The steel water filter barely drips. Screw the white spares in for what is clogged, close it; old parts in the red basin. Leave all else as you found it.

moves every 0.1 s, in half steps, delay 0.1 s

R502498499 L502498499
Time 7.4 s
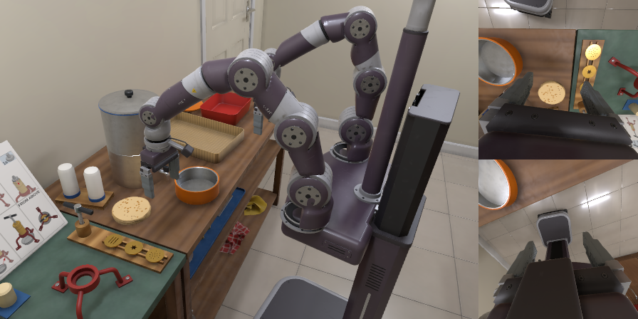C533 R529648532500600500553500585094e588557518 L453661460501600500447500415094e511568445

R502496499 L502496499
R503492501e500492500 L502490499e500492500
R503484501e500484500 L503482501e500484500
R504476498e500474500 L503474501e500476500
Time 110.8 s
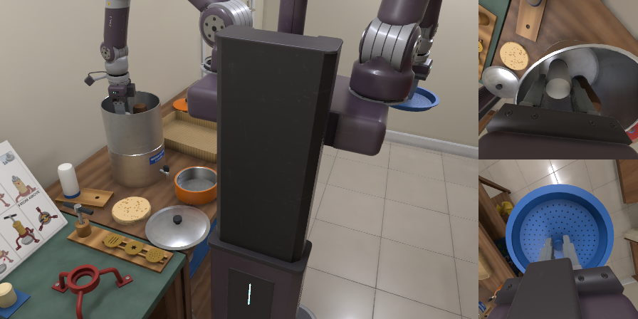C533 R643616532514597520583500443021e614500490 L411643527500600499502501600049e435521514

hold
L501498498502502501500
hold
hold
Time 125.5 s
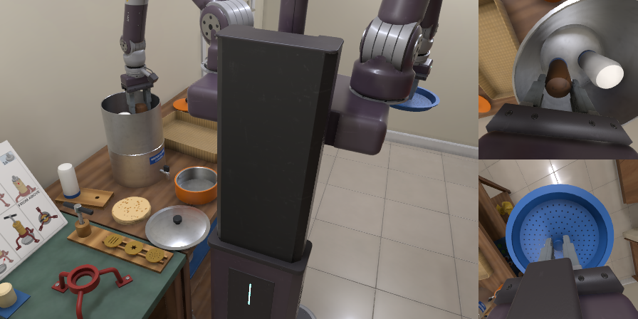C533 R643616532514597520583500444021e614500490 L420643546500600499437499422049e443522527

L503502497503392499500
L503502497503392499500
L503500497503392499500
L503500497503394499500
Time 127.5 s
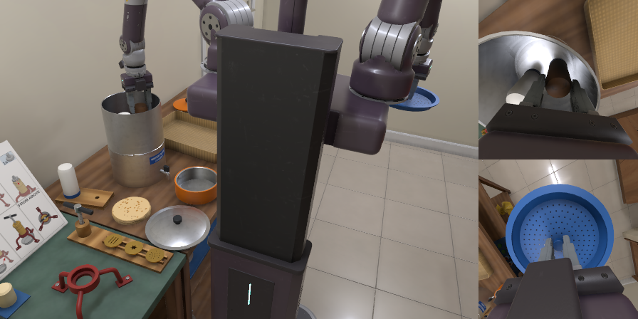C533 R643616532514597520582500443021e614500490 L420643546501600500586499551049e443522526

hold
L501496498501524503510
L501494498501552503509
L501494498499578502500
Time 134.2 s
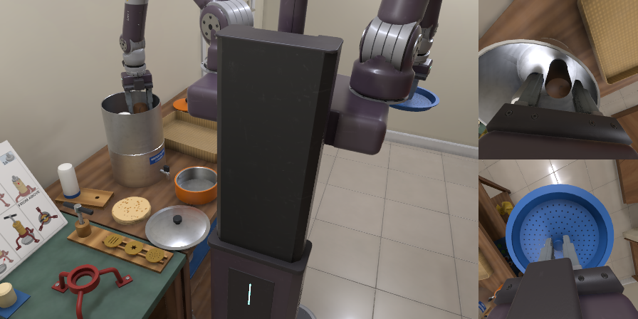C533 R643616532514597520583500444021e614500490 L420642546500600500594500533058e444522526

L502498496500604500500
L501498498500606500500
L501498498500606500500
L502498496500604500500
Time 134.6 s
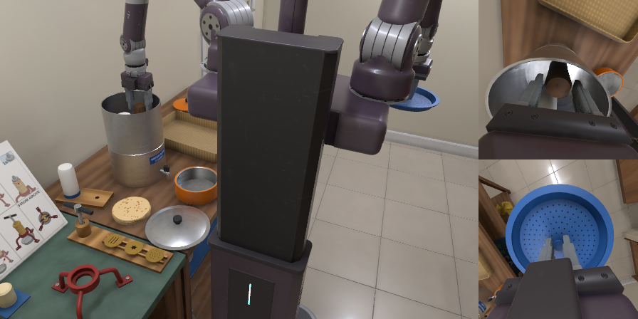C533 R643616532514597520583500444021e614500490 L420642546500600500588500453058e444522526

L502498496500604500500
L502498496500606500500
L501498498500606500500
L501498498500604500500
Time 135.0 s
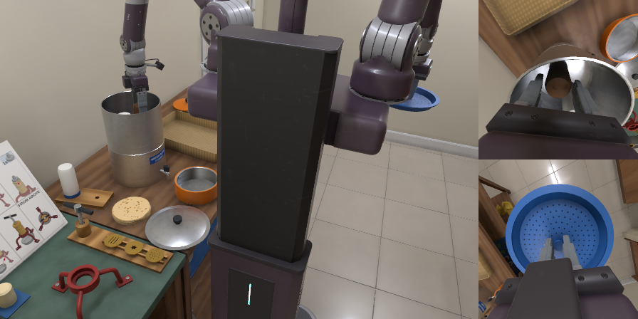C533 R643616532514597520583500444021e614500490 L420642546500600500530500404058e444522526

L502498496500604500500
L502498496500606500500
L500498496499606502500
L501500498499604502500
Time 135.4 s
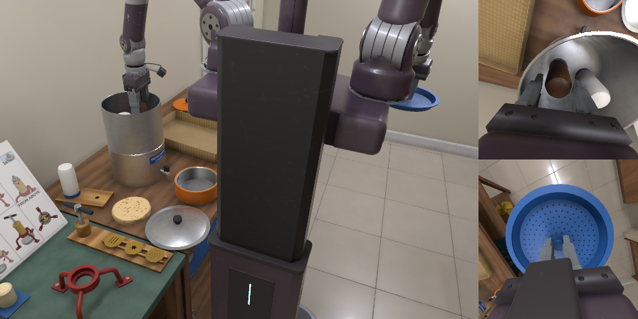C533 R643616532514597520583500444021e614500490 L420642546500600500454500411058e444522526

L501498498500604500500
L501498498500606500500
L502498496500606500500
L502498496500606500500
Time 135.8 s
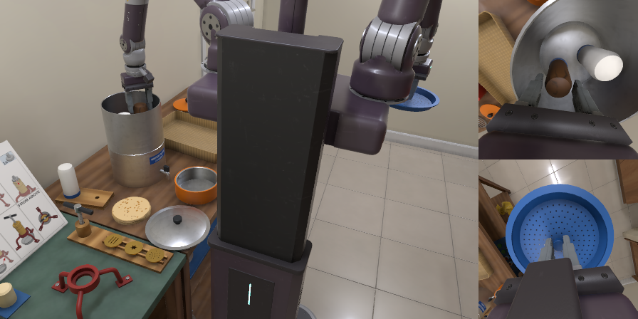C533 R643616532514597520583500444021e614500490 L420643546500600500409500459058e444522526

L502498496500606500500
L502498496499606502500
L502498496499604502500
L501498498500600500500
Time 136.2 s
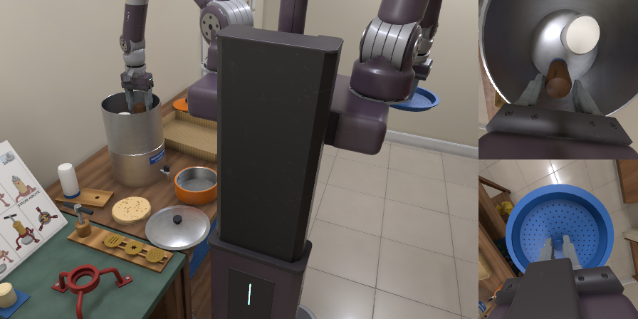C533 R643616532514597520583500444021e614500490 L420643546500600500410500544058e444522526

L501498498500576500500
L502498496502546501485
L502498496502524501500
L499498497500506500500
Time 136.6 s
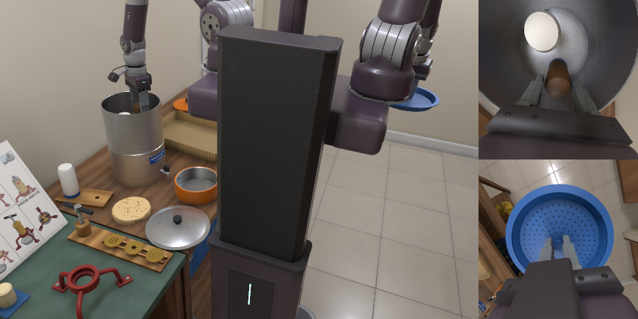C533 R643616532514597520583500444021e614500490 L421643546500600500441500581049e444522526

L499498497500472500500
L499498497500438500500
L499498497500410500490
L499498497500394500500
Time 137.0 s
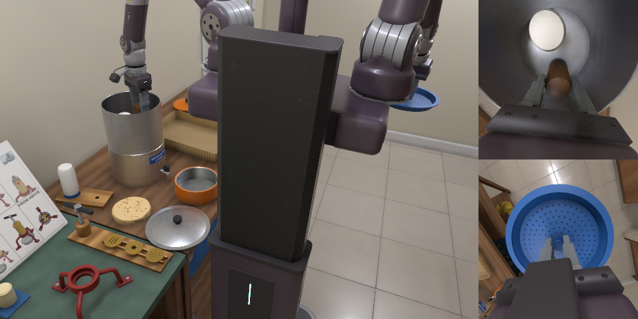C533 R643616532514597520583500443021e614500490 L420643546500600500421500561049e444522526

L499498497500388500500
L500498496502388501500
L502498496502388501500
L502498496503388499500
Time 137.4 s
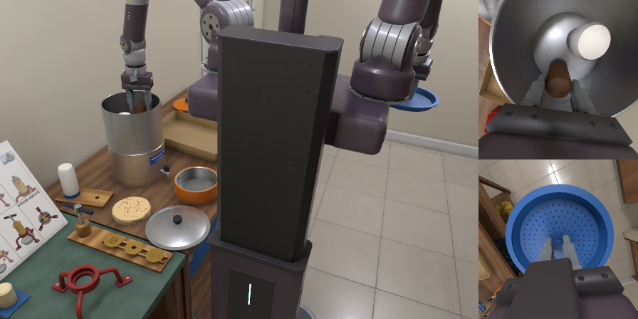C533 R643616532514597520583500443021e614500490 L420643546500600500401500485049e444522526

L502498496503386499500
L502498496503386499500
L502498496503386499500
L501498498503386499500
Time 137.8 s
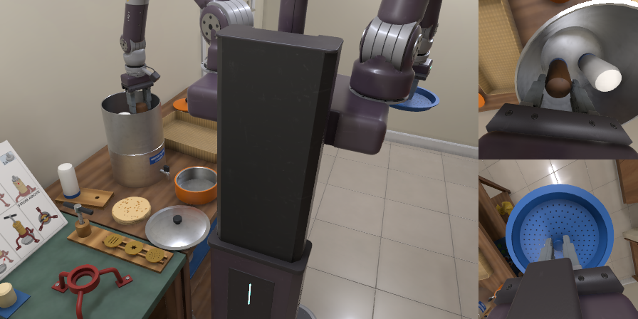C533 R643616532514597520583500443021e614500490 L420643546500600499445499417049e444522526

L501498498503386499500
L501498498503388499500
L501498498503388499500
L503498499503386499500
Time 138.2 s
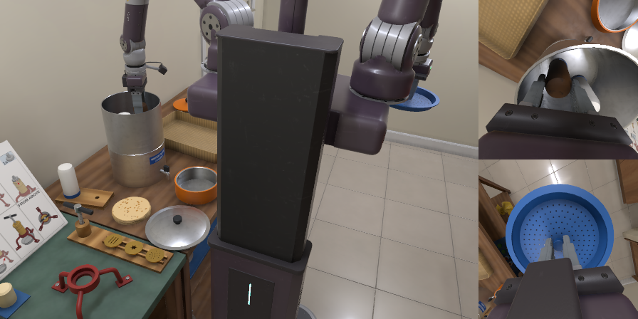C533 R643616532514597520583500444021e614500490 L420643546500600499525499403049e444522526

L503498499503386499500
L501498498504386502500
L501496498504388502500
L501496498504386502500
